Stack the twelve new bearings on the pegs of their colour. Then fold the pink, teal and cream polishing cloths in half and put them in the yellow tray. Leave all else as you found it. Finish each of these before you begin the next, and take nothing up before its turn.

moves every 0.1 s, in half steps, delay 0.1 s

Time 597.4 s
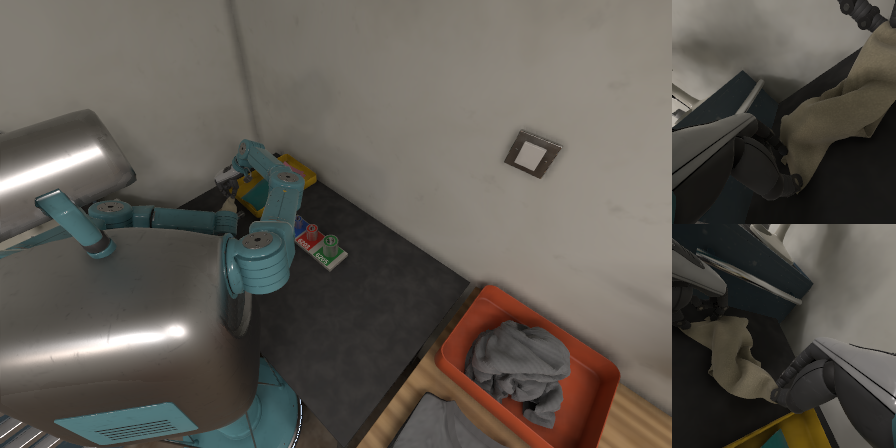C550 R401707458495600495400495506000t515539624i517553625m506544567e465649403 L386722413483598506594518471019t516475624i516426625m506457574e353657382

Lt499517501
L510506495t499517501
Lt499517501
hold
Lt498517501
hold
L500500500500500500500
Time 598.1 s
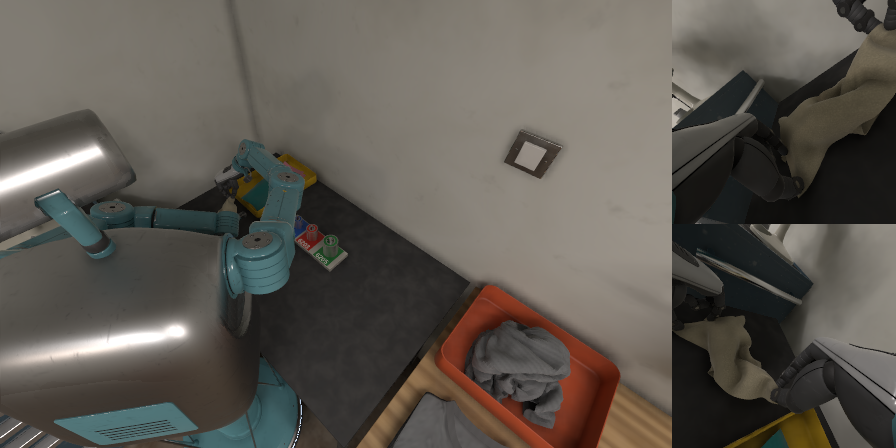C550 R401707458495600495400495506000t515539624i517553625m506544567e465649403 L387722412483598506594517471023t515480624i516426625m506457574e354657382

L503502500
L505504497e507492501
L507500495499502502500t500508499e507488504
L504494498t500507499e505484507
L502490501498502496500t500503500
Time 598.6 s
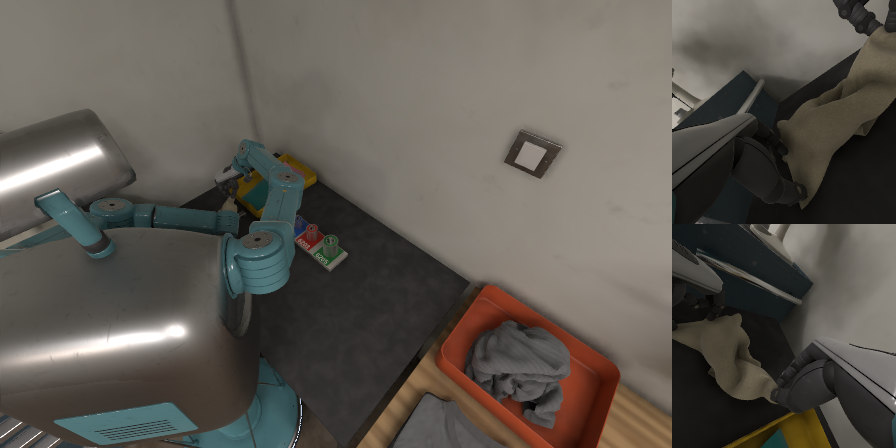C550 R401707458495600495400495506000t515539624i517553625m506544567e465649403 L388721412484598506594517471034t514490625i516426625m506457574e355655383

L500490503497502492500t501493500
L497494503496500489500t501489500e476502500
L496496505498500487500t501489500
L496500505496502486500e471510496
L497500503495502488500
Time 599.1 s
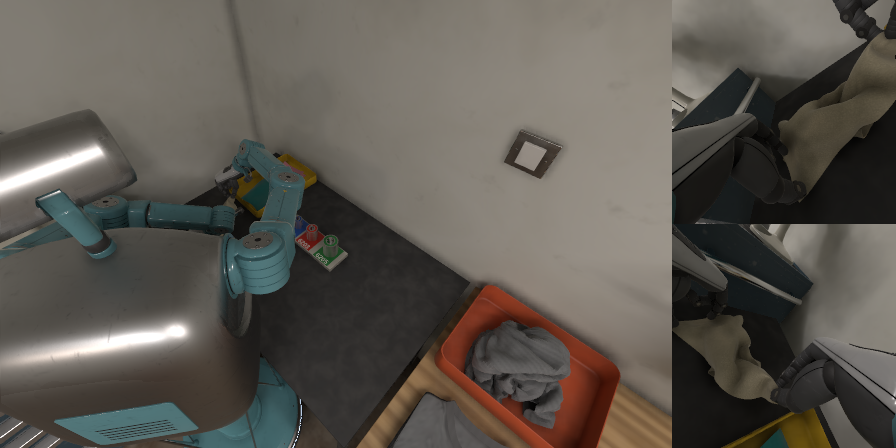C550 R401707458495600495400495506000t515539624i517553625m506544567e465649403 L388719412491600503595510469028t515484625i516426625m506457574e350654384

L497506503496502489500e481516494
L499512504
L499514502
L500510500
L501508498e502514494
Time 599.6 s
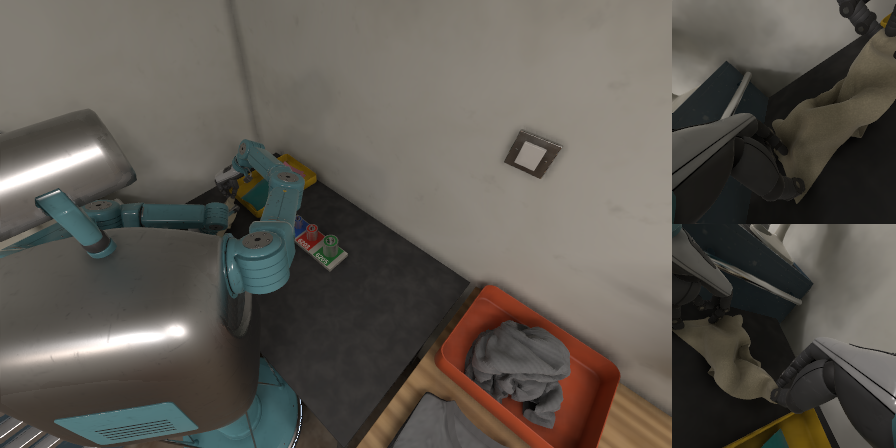C550 R401707458495600495400495506000t515539624i517553625m506544567e465649403 L387721413498600501595502468025t515481625i516426625m506457574e346657382

L500508500e501518493
L500508500e501516493
L500506500e501514493
hold
hold
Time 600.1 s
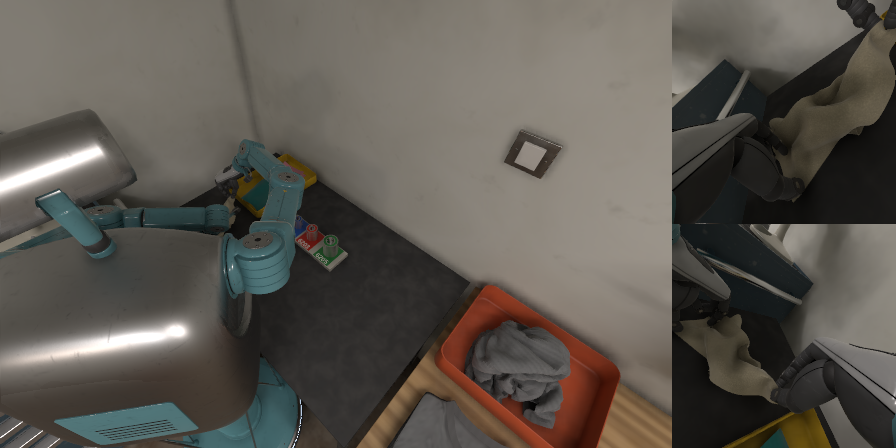C550 R401707458495600495400495506000t515539624i517553625m506544567e465649403 L388723413498600501595502468025t515481625i516426625m506457574e346660381

Li499500501
hold
Lt500500499
L498506499
Li500499500
hold
Lt500500501
hold
L500506500
Li499498500
hold
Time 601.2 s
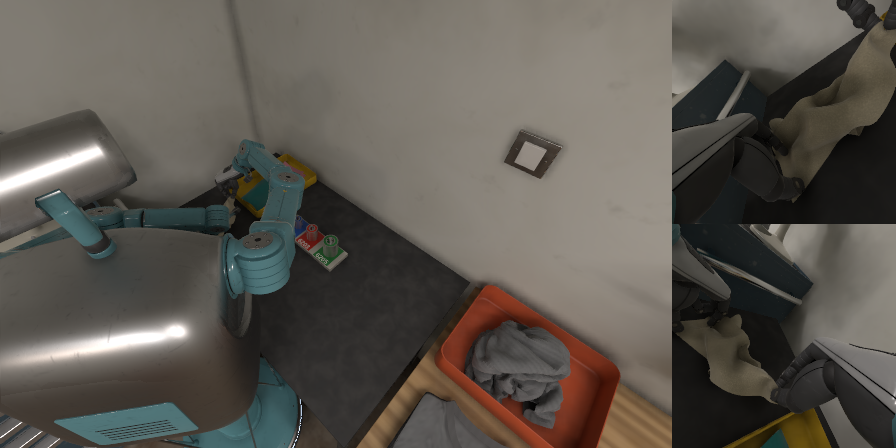C550 R401707458495600495400495506000t515539624i517553625m506544567e465649403 L388723413498600501595502468024t515480625i515426625m506457574e346660381

hold
Lt501500500i500498500
Le502480510
Le507458519
Li500498500e512448523
Lt501501500e514446520
L498506499e518446518
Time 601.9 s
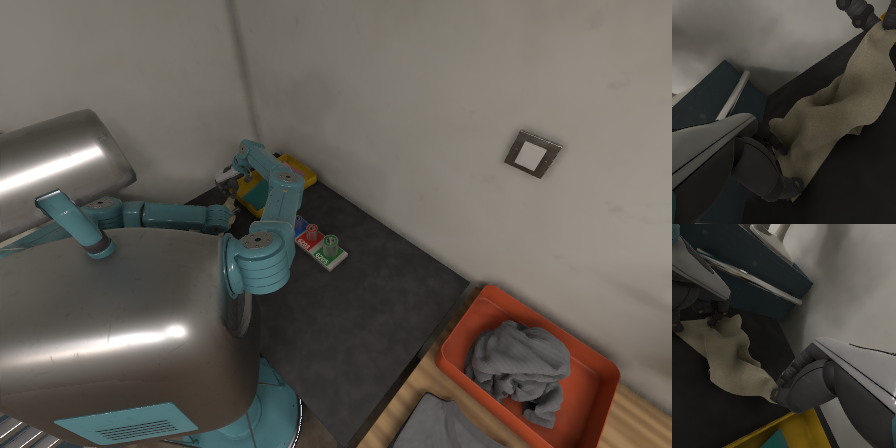C550 R401707458495600495400495506000t515539624i517553625m506544567e465649403 L388723413498600501595502468024t515480624i515426625m506457574e347653384

Le516460512
hold
hold
hold
Lt500499500i500499500
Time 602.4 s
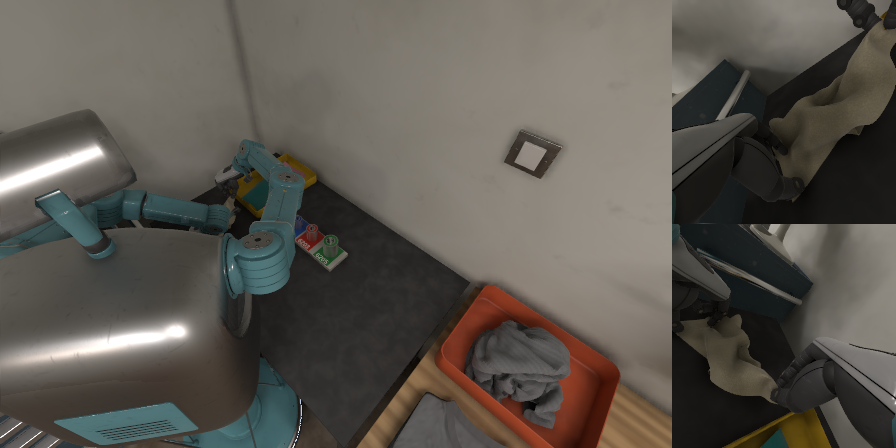C550 R401707458495600495400495506000t515539624i517553625m506544567e465649403 L388723413498600501595502468024t515480624i515426625m506457574e350645387

Lt500495500i500504500m500500499
Lt501491499i501508499m500500497
L498508499t501489498i501510498
Lt501489498i501509499m500500497
L494506500500500503500t501491499i500504500m500500497
Lt501491499i500503500m500500497
L492506503t501492499i500501500m500500497
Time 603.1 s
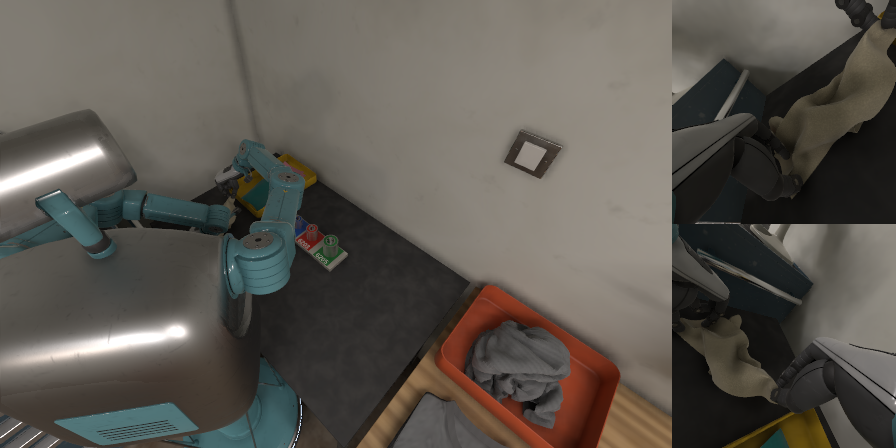C550 R401707458495600495400495506000t515539624i517553625m506544567e465649403 L388723413499600501595501468015t515476624i516436624m506457570e350645386

L490506502m500500497
L490506502t500494499i499498500m500500497
L490506502t500493499i499500500m500499498
hold
L490506502t501491499i501503500
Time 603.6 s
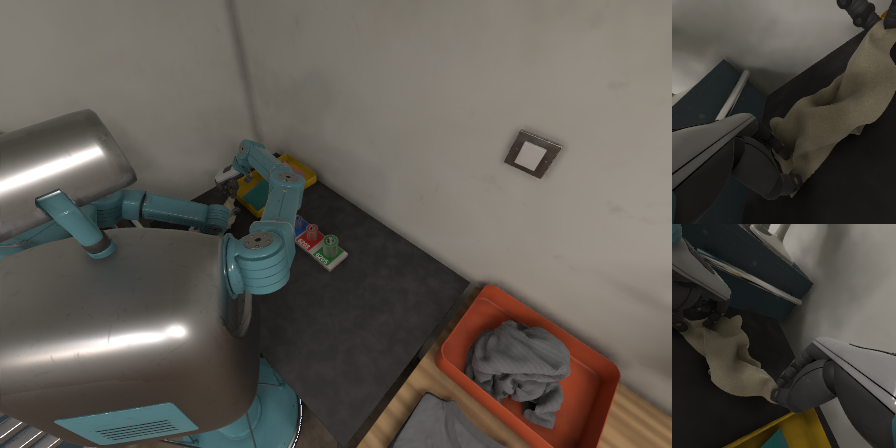C550 R401707458495600495400495506000t515539624i517553625m506544567e465649403 L387723413499600501595502467014t515475624i516436624m506456565e350645387

Lt501488498i501505499m500500499
L490506502i501505499
L490506502t501488497i500505499m500499498
L490504502t501491498
L493504502i500503500
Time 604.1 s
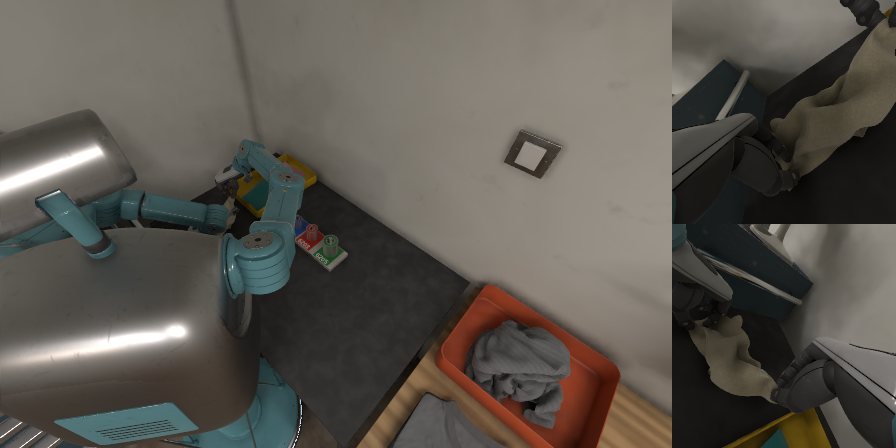C550 R401707458495600495400495506000t515539624i517553625m506544567e465649403 L386723414498600501595502467004t515467623i516441623m506456564e349645387

L496504502t500496500
L493504502t500495499i500502500
L493506502
Lt500497499i500500501
Lt500499500i499498501m500500501
